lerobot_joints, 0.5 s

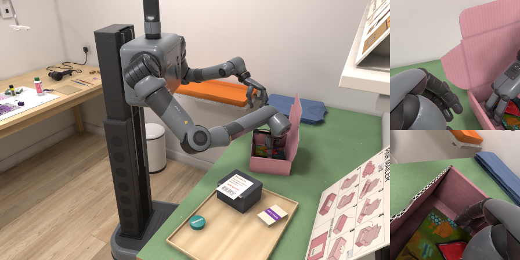R joints 38 18 -40 81 65 -71 -49, 558 31 18, 1 1 -100, -1 100 1, 89, tips 16 -7 123, 28 98 124, 6 98 124, -14 43 56. L joints -7 45 -11 140 35 -65 47, 480 185 171, 9 -42 -91, -100 1 -10, 26, tips 17 -25 124, 25 -68 125, 6 -68 125, -13 -40 67. Torso joints 677. Base. Camera 461 -1123 741, -18 86 -49, 98 21 1
{"right_j1.pos": 38.3, "right_j2.pos": 17.6, "right_j3.pos": -40.0, "right_j4.pos": 80.5, "right_j5.pos": 65.1, "right_j6.pos": -71.0, "right_j7.pos": -48.6, "right_grip.pos": 93, "right_thumb_x.pos": 16.4, "right_thumb_y.pos": -7.5, "right_thumb_z.pos": 123.3, "right_index_x.pos": 28.3, "right_index_y.pos": 97.9, "right_index_z.pos": 124.5, "right_middle_x.pos": 5.6, "right_middle_y.pos": 97.8, "right_middle_z.pos": 123.9, "right_ring_x.pos": -13.6, "right_ring_y.pos": 42.9, "right_ring_z.pos": 56.4, "left_j1.pos": -7.4, "left_j2.pos": 45.0, "left_j3.pos": -10.5, "left_j4.pos": 139.6, "left_j5.pos": 35.2, "left_j6.pos": -64.7, "left_j7.pos": 47.2, "left_grip.pos": 27, "left_thumb_x.pos": 17.0, "left_thumb_y.pos": -25.2, "left_thumb_z.pos": 123.6, "left_index_x.pos": 25.5, "left_index_y.pos": -68.2, "left_index_z.pos": 124.5, "left_middle_x.pos": 5.6, "left_middle_y.pos": -67.9, "left_middle_z.pos": 124.6, "left_ring_x.pos": -13.1, "left_ring_y.pos": -40.2, "left_ring_z.pos": 67.0, "t1.pos": 677.4, "forward.pos": 0.0, "left.pos": 0.0, "turn_left.pos": 0.0}

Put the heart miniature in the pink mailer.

{"right_j1.pos": 39.3, "right_j2.pos": 19.0, "right_j3.pos": -38.8, "right_j4.pos": 84.9, "right_j5.pos": 65.5, "right_j6.pos": -74.5, "right_j7.pos": -45.1, "right_grip.pos": 100, "right_thumb_x.pos": 16.6, "right_thumb_y.pos": -12.6, "right_thumb_z.pos": 122.3, "right_index_x.pos": 28.4, "right_index_y.pos": 102.8, "right_index_z.pos": 124.5, "right_middle_x.pos": 5.6, "right_middle_y.pos": 107.6, "right_middle_z.pos": 124.8, "right_ring_x.pos": -13.6, "right_ring_y.pos": 41.9, "right_ring_z.pos": 61.4, "left_j1.pos": -7.4, "left_j2.pos": 45.0, "left_j3.pos": -10.5, "left_j4.pos": 139.7, "left_j5.pos": 35.2, "left_j6.pos": -64.7, "left_j7.pos": 47.2, "left_grip.pos": 27, "left_thumb_x.pos": 16.9, "left_thumb_y.pos": -25.2, "left_thumb_z.pos": 123.8, "left_index_x.pos": 25.3, "left_index_y.pos": -68.3, "left_index_z.pos": 124.5, "left_middle_x.pos": 5.6, "left_middle_y.pos": -68.1, "left_middle_z.pos": 124.7, "left_ring_x.pos": -13.1, "left_ring_y.pos": -40.0, "left_ring_z.pos": 67.2, "t1.pos": 677.3, "forward.pos": 0.0, "left.pos": 0.0, "turn_left.pos": 0.0}
